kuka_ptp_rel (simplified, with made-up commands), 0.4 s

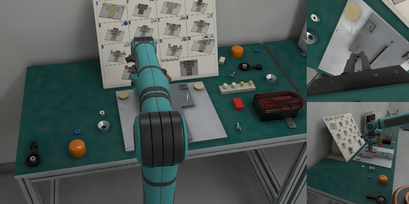R joints 8 -6 114 0 72 128, 577 -71 89, 0 0 -100, 70 -71 0, 18. Base. Camera -460 141 1035, 71 -17 -68, -23 -97 1

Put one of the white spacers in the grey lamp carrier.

PTP_REL {A1 -0.01, A2 0.44, A3 0.95, A4 0.00, A5 -1.39, A6 0.01}
GRIP(14.9)
